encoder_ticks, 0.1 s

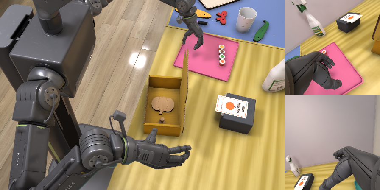R joints 23 70 13 127 78 -67 80, 474 -278 410, 37 74 -56, 91 -40 9, 81, tips 13 -10 103, 18 89 104, 3 90 105, -11 90 102, -24 88 86. L joints 36 76 -43 100 83 -60 16, 478 373 101, -24 -18 -95, -97 14 21, 44, tips 12 -11 105, 18 -68 106, 3 -67 105, -11 -68 102, -23 -70 92. Torso joints 782. Base. Camera 479 -613 1091, -13 55 -82, 98 22 0
2310,2846,2199,3498,2936,1291,2956,81,13,-10,103,18,89,104,3,90,105,-11,90,102,-24,88,86,2457,2909,1560,3190,2992,1370,2225,44,12,-11,105,18,-68,106,3,-67,105,-11,-68,102,-23,-70,92,782,0,0,2048

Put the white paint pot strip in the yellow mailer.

2308,2845,2202,3499,2937,1290,2955,81,13,-10,103,18,89,104,3,90,105,-11,90,102,-24,88,86,2531,2780,1546,3009,2935,1382,2195,44,12,-12,105,18,-68,106,3,-67,105,-11,-68,102,-24,-69,92,782,0,0,2048
